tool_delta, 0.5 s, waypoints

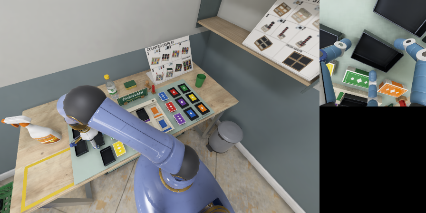R -381 733 292, -1 100 -1, -44 0 90, 86, tips 0 -51 146, 44 26 147, -44 25 147. Base. Camera 780, 0 81 59, 100 0 0

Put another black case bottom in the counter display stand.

R500500514500500500500t500501500i499500500m501500500
